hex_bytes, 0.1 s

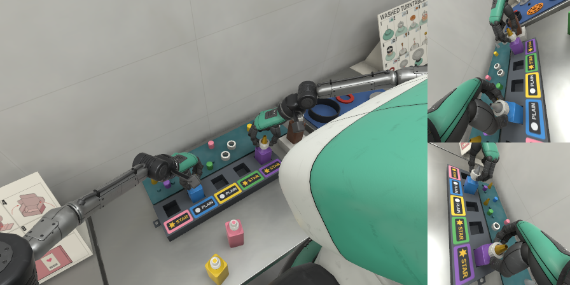R 107 651 566, 0 100 0, -98 0 22, 27, tips 15 26 124, 24 68 125, 6 68 125, -10 42 56, -22 41 51. L -128 651 430, 0 100 -1, -45 -1 -89, 28, tips 15 -25 124, 24 -68 125, 6 -68 125, -10 -41 57, -22 -41 52. Base. Camera 776, -7 74 66, 100 10 0

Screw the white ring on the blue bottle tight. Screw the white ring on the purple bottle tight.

7FD7FD80380080093DDE780080080080080080080080080080080080080080080080180A7FF81280F944DDD800800800800800800800800800800800800800800800800800800
